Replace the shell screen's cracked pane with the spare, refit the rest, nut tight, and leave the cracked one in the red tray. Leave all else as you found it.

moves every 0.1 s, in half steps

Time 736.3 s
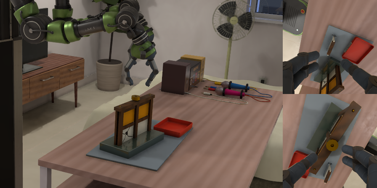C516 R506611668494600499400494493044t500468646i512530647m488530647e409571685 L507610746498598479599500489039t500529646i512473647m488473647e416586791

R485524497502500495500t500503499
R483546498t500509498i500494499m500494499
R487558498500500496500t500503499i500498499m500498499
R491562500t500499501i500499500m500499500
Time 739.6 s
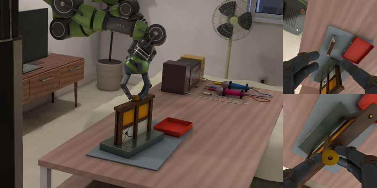C516 R503625667503600502592496540022t500479644i512517645m488519645e436545684 L507610746498598479599500489039t500529646i512473647m488473647e416586791

R499496498497352499500
R499496498497352499500
R501496497497352499500
R502496499497352499500
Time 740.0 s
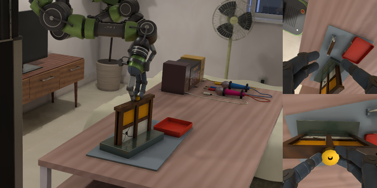C516 R503625667500600504534496594022t500479644i512517645m488519646e425559689 L507610746498598479599500489039t500529646i512473647m488473647e416586791

R500496500496352497500
R500496500498352496500
R500496500498352496500
R500496500499352498500
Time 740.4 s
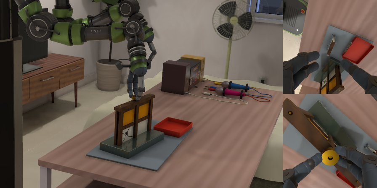C516 R503625667497600504454495589022t500479644i512517646m488519646e412569690 L507610746498598479599500489039t500529646i512473647m488473647e416586791

R501496502498362496500
R501496502500380496500
R501496502500410496500t500509497i500495498m500494498
R500496500500440496500t500499500i500499500m500499500
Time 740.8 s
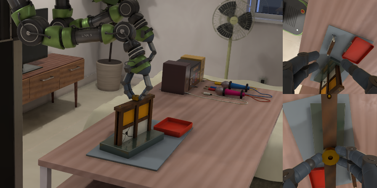C516 R504624667496600501410496544022t500479644i512518646m488519646e405574689 L507610746498598479599500489039t500529646i512473647m488473647e416586791

R500496500501466497500t500498500i500501500m500501500
Rt500497500i500502500m500502500
Rt500497500i500503500m500504500
Rt500495500i500506500m500506500
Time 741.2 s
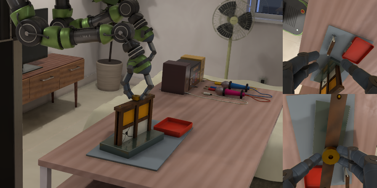C516 R504624667497600501406497534029t500476644i512521646m488523646e404574688 L507610746498598479599500489039t500529646i512473647m488473647e416586791

Rt500496501i500508500
Ri500506500
hold
Rt500499500i500501500
R496500500m500501500
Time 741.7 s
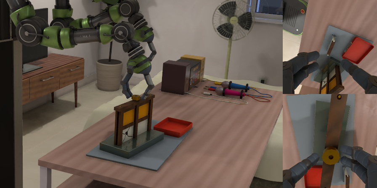C516 R504624667497600501406497534038t500472645i512528646m488527646e404574688 L507610746498598479599500489039t500529646i512473647m488473647e416586791

R496500500
hold
hold
R497498499500526500500
R496498500500556500500
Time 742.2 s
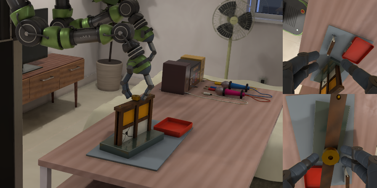C516 R504624667497600501407497536039t500471645i512528646m488527646e404574688 L507610746498598479599500489039t500529646i512473647m488473647e416586791

R496496502498592501500
R496496502498616501500
R498496501497632499500
R500496500497638499500
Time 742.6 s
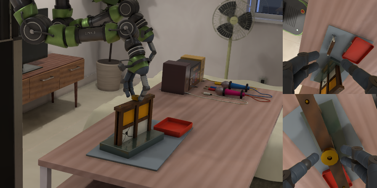C516 R503624667497600503441496581039t500471645i512528646m488527646e408572690 L507610746498598479599500489039t500529646i512473647m488473647e416586791

R499498498497640499500
R499496498497640499500
R497496499497640499500
R497496499498640501500
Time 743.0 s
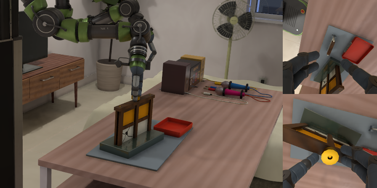C516 R503624667500600503516497599039t500471645i512528646m488527646e419564691 L507610746498598479599500489039t500529646i512473647m488473647e416586791

R496496500500640500500
R495496498500640500500
R495496498500640500500
R495498498499640503500
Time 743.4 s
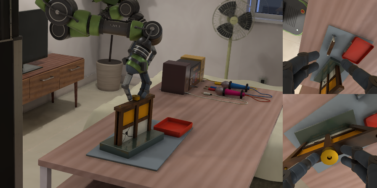C516 R503624667503600502575496566039t500471645i512528646m488527646e431551687 L507610746498598479599500489039t500529646i512473647m488473647e416586791

R495496498499640503500
R493496499501638502500
R493496499500640500500
R494496501500640500500
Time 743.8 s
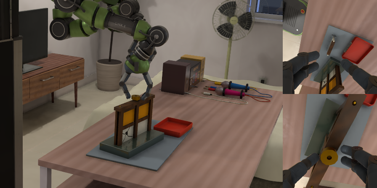C516 R504624667503600499599497485039t500471645i512528646m488527646e438540681 L508610746498598479599500489039t500529646i512473647m488473647e416586791

R494496501500640500500
R494496501503640501500
R494498501503640501500
R496498500502640499500
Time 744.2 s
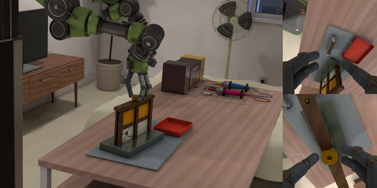C516 R504624667502600497559497420039t500471645i512528646m488527646e431549677 L507610746498598479599500489039t500529646i512473647m488473647e416586791

R496498502502638499500
R495498503502638499500
R495498503502640499500
R495498503502638499500
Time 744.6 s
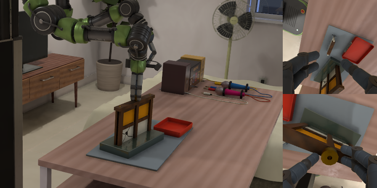C516 R504624667499600496486496401039t500471645i512528646m488527646e419562677 L507610746498598479599500489039t500529646i512473647m488473647e416586791

R496500502502624499500
R498500501502604499500t500504500i500497500m500497500
R498500501502572499500t500510500i500490500m500490500
R498498501501546497500t500503500i500498500m500498500
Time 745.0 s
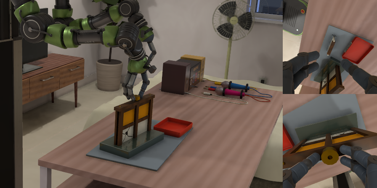C516 R504624667498600498431497428033t500475645i512525646m488524646e410570681 L507610746498598479599500489039t500529646i512473647m488473647e416586791

Rt500501500i500499500m500499500
Ri500496500m500496500
R498500501500502500500i500496500m500496500
Ri500496500m500496500
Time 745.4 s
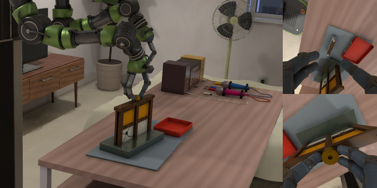C516 R504624667499600498424498435027t500476645i512521646m488520646e408571681 L507610746498598479599500489039t500529646i512473647m488473647e416586791

Rt500503500i500499500m500499500
Rt500509497i500495498m500495498
Rt500514495i500490497m500490497
Rt500514494i500489496m500489496
Rt500514495i500488496m500489496
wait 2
R498498501500474500500
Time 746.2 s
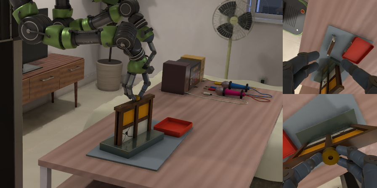C516 R504624667498600499424498435022t500480644i512519646m488518646e408571681 L507610746498598479599500489039t500529646i512473647m488473647e416586791

R496498502500444500500
R496498502500406500500
R496498502500382500500
R496496502500368500500
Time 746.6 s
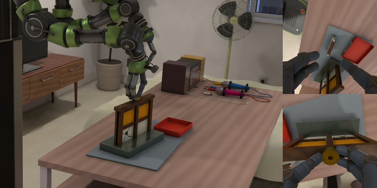C516 R504625667499600497457497410022t500480644i512519646m488518645e414566679 L507610746498598479599500489039t500529646i512473647m488473647e416586791

R496496500502364499500
R496496500502362499500
R496496500503360501500
R496496500501360502500
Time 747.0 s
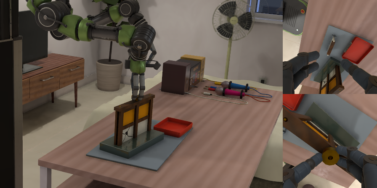C516 R503625667501600497531497405022t500480644i512519646m488518645e426555676 L507610746498598479599500489039t500529646i512473647m488473647e416586791

R497496499501360502500
R497496499500360500500
R497496499500360500500
R497496499500360500500
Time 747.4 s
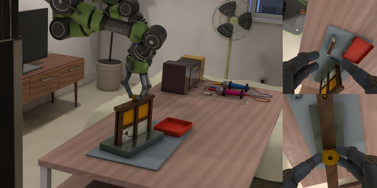C516 R503624667503600500589497455022t500479644i512519646m488518645e437541678 L507610746498598479599500489039t500529646i512473647m488473647e416586791

R497496499498360501500
R497496499497360499500
R497496499497360499500
R497496499497360499500
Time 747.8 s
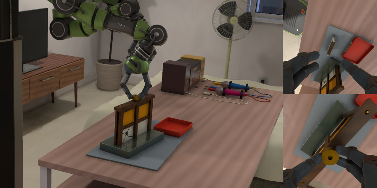C516 R503624667502600502595497530022t500479644i512519646m488518645e436544684 L507610746498598479599500489039t500529646i512473647m488473647e416586791

R498496501497358499500
R498498501496358497500
R500498500498358496500
R500496500498358496500
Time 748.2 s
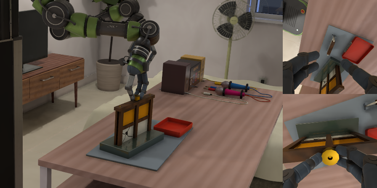C516 R503624667501600503555497584022t500479644i512519646m488518645e425558689 L507610746498598479599500489039t500529646i512473647m488473647e416586791

R500496500499358498500
R500496500498358496500
R499496503498360496500
R499496503500360496500
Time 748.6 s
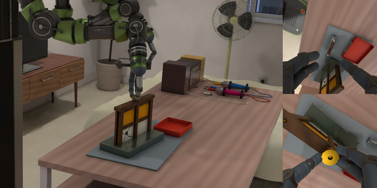C516 R503624667498600504480496598022t500479644i512519646m488518645e413569691 L507610746498598479599500489039t500529646i512473647m488473647e416586791

R499496503500362496500
R499496503500376496500
R499496503499394494500t500511497i500492498m500493499
R499496503500426496500t500504499i500497499m500498499
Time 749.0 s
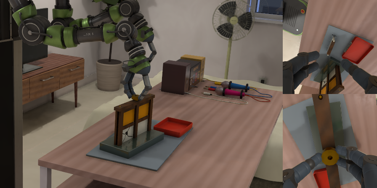C516 R503624667496600501415496553022t500479644i512519646m488517645e405574689 L507610746498598479599500489039t500529646i512473647m488473647e416586791

R498496501500452496500t500499500i500501500m500501500
Rt500498500i500502500m500502500
R500498500501490497500t500497500i500503500m500503500
Rt500496500i500504500m500504500
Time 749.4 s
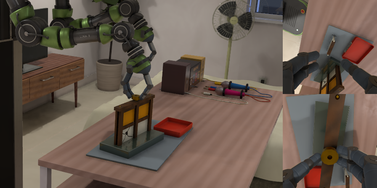C516 R503624667497600500406497534027t500476645i512521646m488519646e403574688 L507610746498598479599500489039t500529646i512473647m488473647e416586791

hold
Ri500504500m500505500
Ri500504500m500505500
Rt500499501m500504501
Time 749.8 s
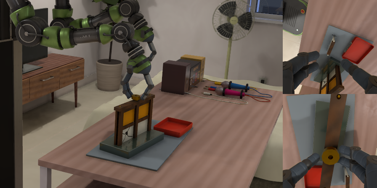C516 R504624667498600501406497534035t500473645i512525646m488524646e403574688 L507610746498598479599500489039t500529646i512473647m488473647e416586791

R496498502500504500500m500503501
R496498502500526500500
R496498500500556500500t500499500
R497496499500590500500
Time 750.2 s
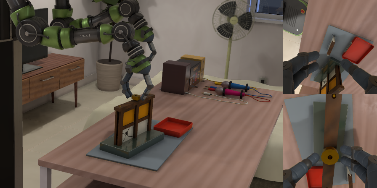C516 R503624667497600501411497545038t500472646i512527646m488527647e404574689 L507610746498598479599500489039t500529646i512473647m488473647e416586791

R497496499500616500500
R499496498500632500500
R499496498497638499500
R499496498497640499500
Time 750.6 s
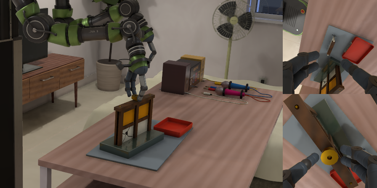C516 R503624667498600503458496591039t500471645i512527646m488527647e411570691 L507610746498598479599500489039t500529646i512473647m488473647e416586791

R497496499497640499500
R497496499498640501500
R497496499498640501500
R497496499498640501500
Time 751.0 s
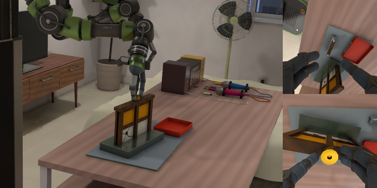C516 R503624667501600503525497597039t500471645i512527646m488527647e423561690 L507610746498598479599500489039t500529646i512473647m488473647e416586791

R496496500500638500500
R495496498500638500500
R495498498501638502500
R495496498501640502500
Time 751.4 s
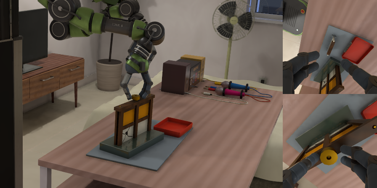C516 R504624667503600501590497543039t500471645i512527646m488527647e434548686 L507610746498598479599500489039t500529646i512473647m488473647e416586791

R493496499501640502500
R493494499500640500500
R494496501500640500500
R494496501501640502500
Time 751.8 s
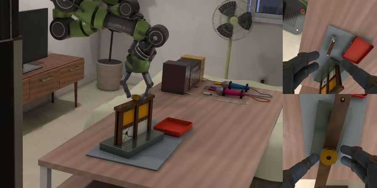C516 R504624667503600499597497476039t500471645i512527646m488527647e437541679 L508610746498598479599500489039t500529646i512473647m488473647e416586791

R494496501503640501500
R494496501503640501500
R494498501502640499500
R495498503502640499500
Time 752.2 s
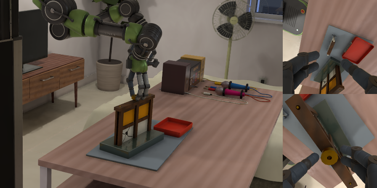C516 R504624667502600497552497414039t500471645i512527646m488527647e428552676 L507610746498598479599500489039t500529646i512473647m488473647e416586791

R495498503502640499500
R496498502502638499500
R496498502502636499500
R496498502502622499500
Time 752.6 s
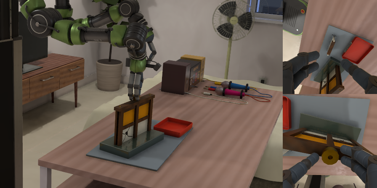C516 R504624667499600497467497406039t500471645i512527646m488527647e416565678 L507610746498598479599500489039t500529646i512473647m488473647e416586791

R496500502502604499500t500504500i500497500m500496500
R498500501502574499500t500510500i500490500m500495500
R498500501502546499500t500505500m500495500
R498500501500522500500t500505500i500496500m500495500
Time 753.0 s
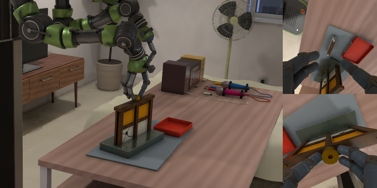C516 R504624667498600499427498432027t500478646i512520646m488523647e409570681 L507610746498598479599500489039t500529646i512473647m488473647e416586791

Rt500499500m500495500
Rt500504499i500498499m500498499
Rt500508497i500494498m500496498
Rt500512496i500491498m500492497
Ri500492498
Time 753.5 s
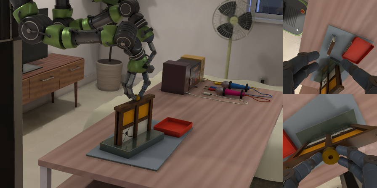C516 R504624667498600498424497435023t500480645i512519646m488521646e408571681 L507610746498598479599500489039t500529646i512473647m488473647e416586791

R496498500500486500500
R496498500500460500500i500492498m500492498
R496498500500426500500
R496498500500396500500
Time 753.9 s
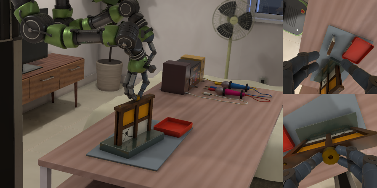C516 R504624668498600498437497423022t500480645i512519646m488520646e410569680 L507610746498598479599500489039t500529646i512473647m488473647e416586791

R496498500500376500500
R496498500502366499500t500511496i500492497
R496496500502362499500t500512496i500491497m500491497
R496496500503360501500t500514495i500489497m500489497
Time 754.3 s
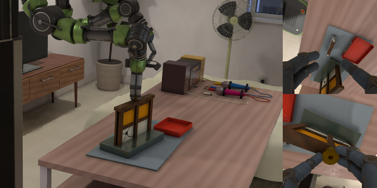C516 R503624668501600497502497400022t500480645i512518646m488520646e421560677 L507610746498598479599500489039t500529646i512473647m488473647e416586791

R496496500501360502500i500489496m500489496
R497498499501360502500t500515494
R497498499500360500500
R497496499500360500500
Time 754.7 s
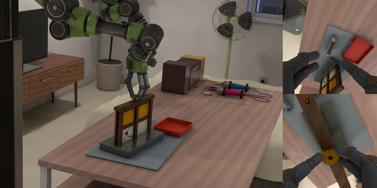C516 R503624667502600499572497431022t500480645i512517646m488519646e433546677 L507610746498598479599500489039t500529646i512473647m488473647e416586791

R496496500498360501500
R497496499498360501500
R497496499498358501500
R497496499498358501500
